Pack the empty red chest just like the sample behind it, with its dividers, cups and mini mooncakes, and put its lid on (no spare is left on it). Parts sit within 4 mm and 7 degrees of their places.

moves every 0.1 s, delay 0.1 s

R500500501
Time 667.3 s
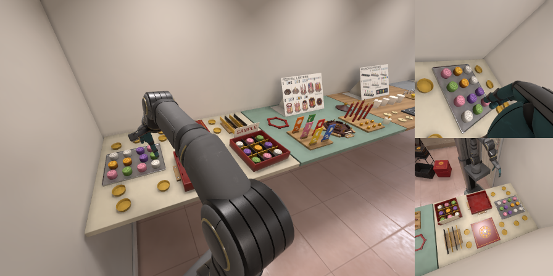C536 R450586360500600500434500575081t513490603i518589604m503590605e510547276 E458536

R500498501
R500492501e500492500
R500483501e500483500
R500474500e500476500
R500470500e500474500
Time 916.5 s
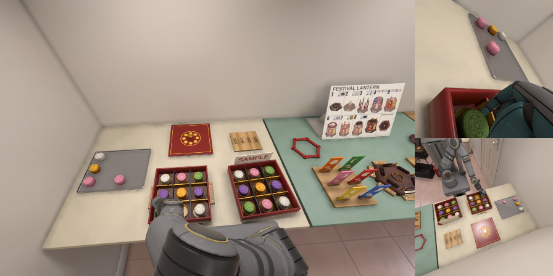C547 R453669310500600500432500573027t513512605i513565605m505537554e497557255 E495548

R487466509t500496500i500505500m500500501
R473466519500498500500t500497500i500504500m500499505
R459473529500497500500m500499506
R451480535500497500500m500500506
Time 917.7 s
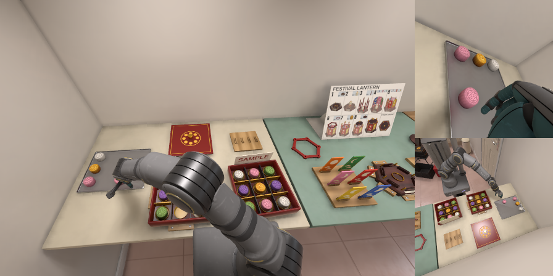C547 R413655336501600500425501566032t513509605i513570605m505536562e492566288 E495548

R460521527
R472523519
R484518510
hold
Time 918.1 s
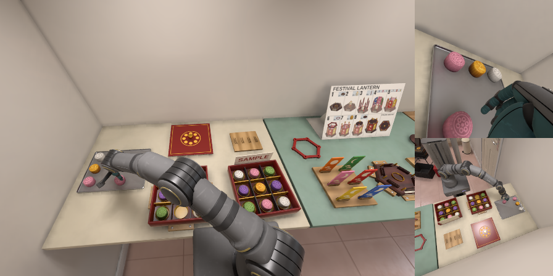C547 R399661347501600499423501564032t513509605i513570605m505536562e485585297 E495548

R498504500
hold
R501501500500499501500
hold
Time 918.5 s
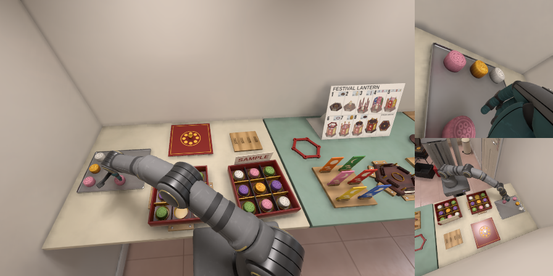C547 R397664348500600500423501564032t513509605i513570605m505536562e483589298 E495548

hold
R501499500
R500504500t500497500i500503500
R500513499501500500500
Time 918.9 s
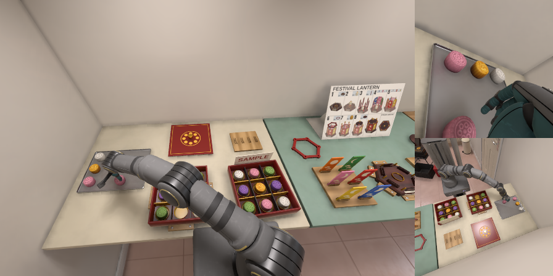C547 R397664348500600500422500563032t513509605i513570605m505536562e484589298 E495548

R500519499
R501519499
R501513500
R501508500
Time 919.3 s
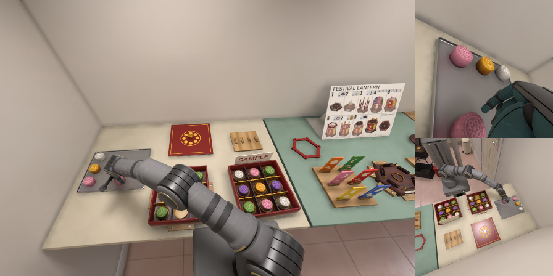C547 R396670347500600500422500563035t513506605i513572605m505536562e482592298 E495548

hold
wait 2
Rt500503500i500498500
Rt500505500i500492500
Ri500494500
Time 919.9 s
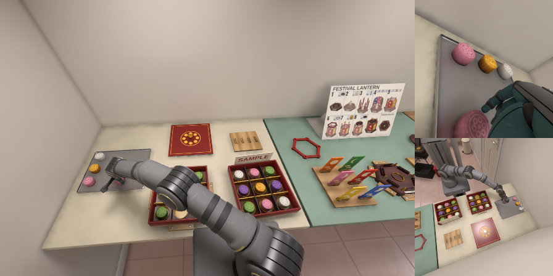C547 R396671347500600500422500563034t513507605i513571606m505536562e482593298 E495548

R501499501t500504500i500496500
Rt500504500i500496500
Rt500504500
Rt499500500i500499500
Rt500510499i501489498m500500499
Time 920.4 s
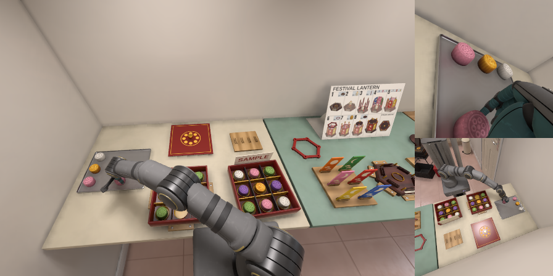C547 R396671347500600500422500563026t513512605i513565606m505536562e482593298 E495548

Rt501521496i502479495m500500497
Rt502525494i503475493
R502497500t502521495i503480495m500500497
R503485499500499500500t501518496i502482496m500500497
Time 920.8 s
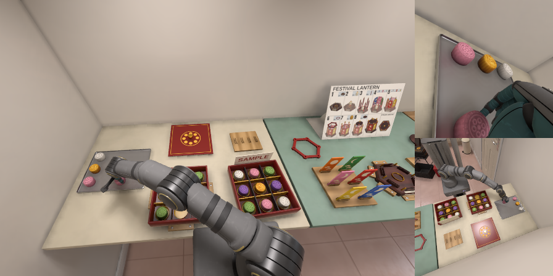C547 R396671347500600500422500563022t513515604i513562605m505536559e482593298 E495548

R507472497500497500500t501514498i501486497
R518462493500491500500t501510499i500490498m500500497
R530461487499485500500t501507499i501492499
R538467483499480500500t501506499i501495499m500500498
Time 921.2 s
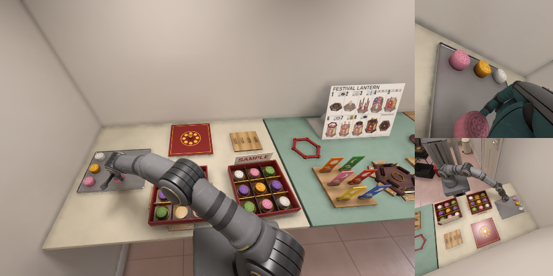C547 R401661345500600500418500557023t513514605i513562605m505536556e488581299 E495548

R542474480499477500500t501504499i501496499m500501499
R542481479500476500500i500497500m500501500
R543485479500476499500t501506499i500494499m500500501
R543488479500476499500t501511499i501490499
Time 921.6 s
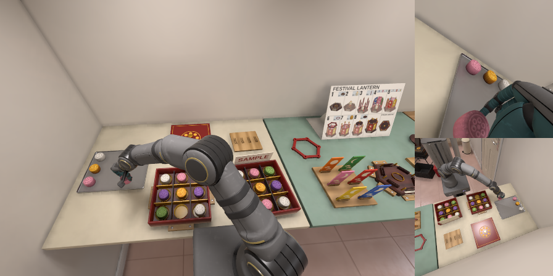C547 R415654338500600501406499533025t513513604i513564605m505537555e504568304 E495548

R543490480499476499500t501512499i501487498m500500499
R543492480499476500500
R543493480499476500500t500511499i501489498m500501498
R543494480499477500500t500508499i501492499m500501498
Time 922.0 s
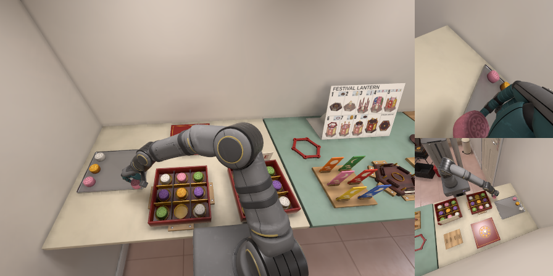C547 R429651331500600501400500506024t513514605i513562605m505537554e520565310 E495548

R543496480499477500500t500506499i501494499m500500499
R543497480499476500500t500505499i500496499m500500501
R543498480499476500500t500504499i500497499m500499503
R543499480499476500500
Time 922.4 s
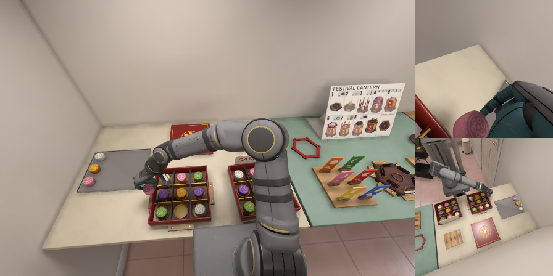C547 R442650325500600501402500482025t513513604i513563605m505537554e532565313 E495548

R542500480499477500500t501508499i501492499
R543502480499477500500t501512498i502488498m500500499e538514506
R543504481499476500500t501515498i502485497
R543507481499476500500m500500498
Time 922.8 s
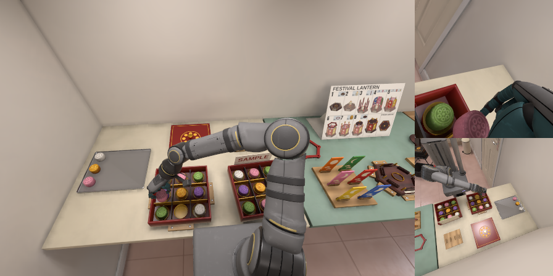C547 R458651317500600501412500453023t513514604i513563605m505537555e548570315 E495548

R541510482499477500500t501513498i501487497m500501498
R535514484499481500500t501511498i501488498
R527516487499485500500t501510499i501490499
R517513492t500509499i500491499
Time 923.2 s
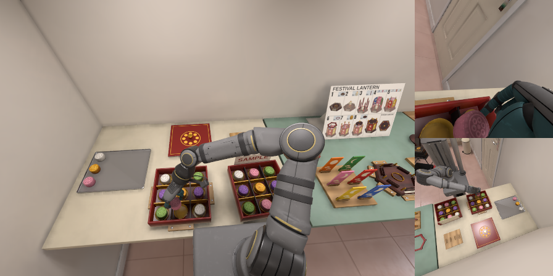C547 R469655312500600500424500435024t513514604i513562605m505538553e555573316 E495548

R508507496500495499500t500508499i500492499
Rt500506499i500493499
Rt500505499i501495499m500500501
Rt500504500i501496500m500499502
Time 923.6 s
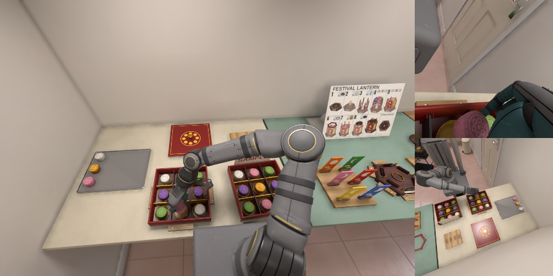C547 R472658311500600500428500431024t513513604i512563605m505538553e557575316 E495548

Rt500504500m500499503
R500504501499501500500t501507499i501494499
R499512501499502501500m500500501
R499520501500503501500t500506500
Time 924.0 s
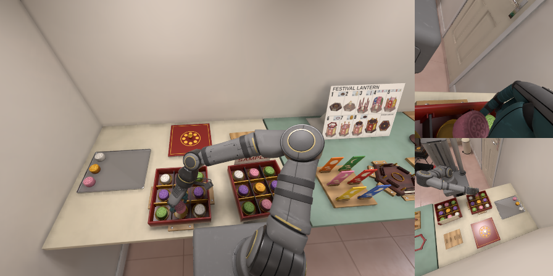C547 R472659311501600500428500431024t513513604i513563606m505537556e557576317 E495548

R499524500t500507500i500493499
R500524500t500509499i500491499m500500499
R500520500t501510498m500501498
R501514499t501509499
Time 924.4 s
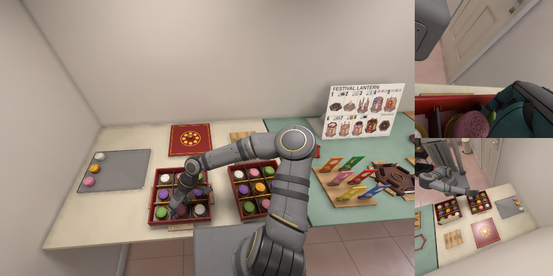C547 R472667311500600500426500433024t513513605i512563606m505537556e555579319 E495548

R502508497t500506499i501493499
R502503496t500504500i501494499
R502500497i501496499m500499501
R502499498t500503500m500499503
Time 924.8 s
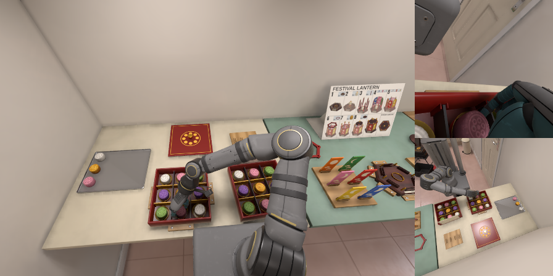C547 R472670310500600500426500433025t513513605i512563605m505538554e555580320 E495548

R501499499t500505499
R500499501t500508499i501493499
R499499503t500511498i501490498m500500499
R499501504t501513498i501488498m500500498
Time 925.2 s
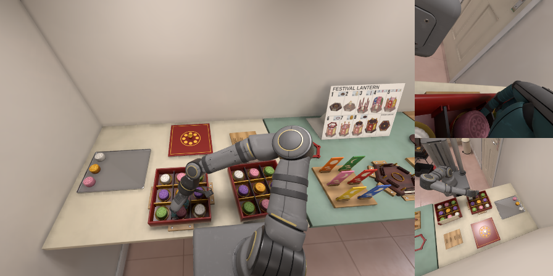C547 R472669310500600500426500433024t513513604i513563605m505537557e555580320 E495548

R499503503
R500503502t501511498m500500498
Rt501510499i501490499
Rt501509499m500501498
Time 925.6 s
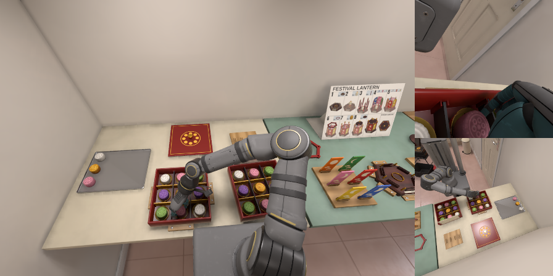C547 R472670311500600500426500433023t513514604i512563605m505537554e554581321 E495548

Rt501508499i501491499
Rt501507499i501493499
Rt500505499i501495499m500500501
Rt500503500i500497500
Rt500501500i500499500
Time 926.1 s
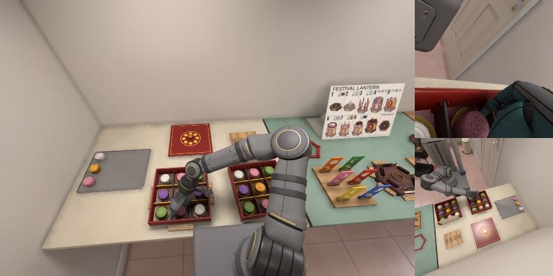C547 R472670311500600500426500433025t513513604i513563606m505538553e554581321 E495548

Rt500501500i499500500m500500499
R501499500t500499500i500501500
R501496500t500499500i500501500
R501484500t500498500i500502500
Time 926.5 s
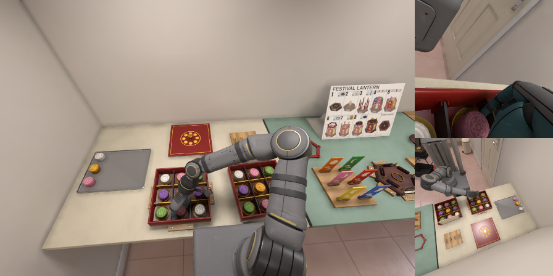C547 R472670311500600500426500433027t513512605i512565606m505538553e554581320 E495548

R500471502500501500500t500495500i500506500m500500502
R501466512500507500500t500496500m500499505
R501469525499515500500t500499500i501503500m500500505
R501477534499521500500m500500505
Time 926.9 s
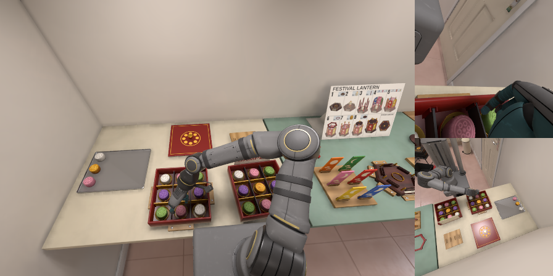C547 R472661313500600500423500436033t513508605i512570606m505537556e556577318 E495548

R501485538500523500500m500500505
R501490539500524500500
R502493540500524500500
R502494540500524500500
